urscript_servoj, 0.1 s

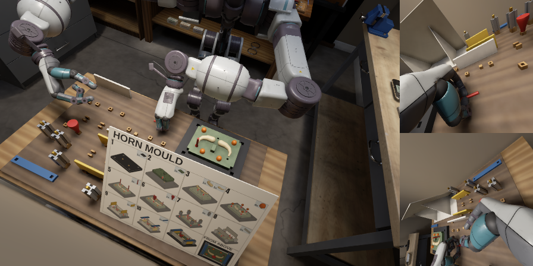R joints 120 86 -85 96 143 -57 49, 695 -427 957, -8 98 -17, 76 -4 -65, 9, tips 22 37 153, 24 79 154, 8 54 93. L joints 119 13 -89 112 43 -98 97, 664 -180 811, 5 -1 -100, -100 -2 -5, 0, tips 24 -45 132, 28 -66 135, 9 -54 90. Torso joints 271. Base. Camera 1135 -41 1494, -57 1 -82, -16 98 13
servoj([2.0889, 1.4991, -1.4920, 1.6777, 2.4918, -0.9993, 0.8511]) # right
rq_move(235) # right
set_thumb([0.022, 0.037, 0.153]) # right
set_index([0.024, 0.079, 0.154]) # right
set_middle([0.008, 0.054, 0.093]) # right
servoj([2.0730, 0.2238, -1.5516, 1.9557, 0.7528, -1.7056, 1.6931]) # left
rq_move(255) # left
set_thumb([0.024, -0.045, 0.132]) # left
set_index([0.028, -0.066, 0.135]) # left
set_middle([0.009, -0.054, 0.090]) # left
set_torso([0.271])
set_base([0.000, 0.000, 0.0000])

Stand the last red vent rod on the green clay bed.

servoj([2.0756, 0.2236, -1.5475, 1.9564, 0.7566, -1.7086, 1.6910]) # left
rq_move(254) # left
set_thumb([0.026, -0.054, 0.129]) # left
set_index([0.029, -0.058, 0.130]) # left
set_middle([0.009, -0.054, 0.086]) # left
set_base([0.000, 0.000, 0.0003])
